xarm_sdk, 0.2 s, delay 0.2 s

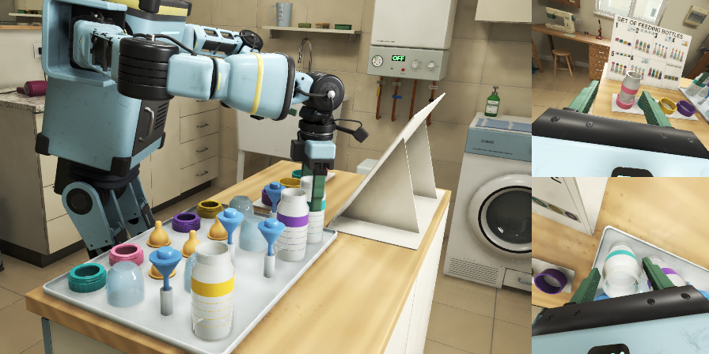R 522 -409 94, -1 -1 -100, 25 -97 1, 75. L 437 117 162, 89 -42 -18, -43 -90 -1, 74. Base. Camera 509 -1300 416, -8 95 -31, 99 10 5
right.set_servo_cartesian([522.1, -408.8, 93.5, 179.6, 0.5, 14.6])
right.set_gripper_position(581)
left.set_servo_cartesian([436.5, 116.6, 161.7, -178.2, -79.6, -27.2])
left.set_gripper_position(572)
base.move(0.0, 0.0, 0.0)

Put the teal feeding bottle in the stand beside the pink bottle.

right.set_servo_cartesian([522.1, -409.4, 93.6, 179.7, 0.5, 14.6])
right.set_gripper_position(292)
left.set_servo_cartesian([436.7, 116.9, 161.4, -178.2, -79.6, -27.2])
base.move(-0.2, -0.1, 0.0)
